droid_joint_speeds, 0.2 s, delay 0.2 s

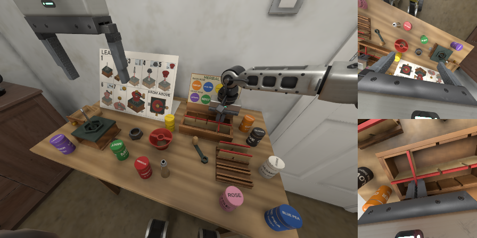R joints 98 21 -112 76 -77 74 -119, 520 -106 41, 0 0 -100, 16 99 0, 3. L joints -17 137 46 109 138 -91 46, 340 218 312, 0 0 -100, 0 100 0, 110. Torso joints 336. Base. Head 9 43. Camera 122 12 414, 72 11 -68, 15 -99 0

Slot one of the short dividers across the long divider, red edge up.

[0.00, 0.00, 0.00, 0.01, 0.00, 0.00, 0.01, 0.75, 0.01, 0.00, 0.00, 0.01, 0.00, 0.00, 0.00, 0.00, 0.000, 0.000, 0.000, 0.00, 0.00, 0.00]
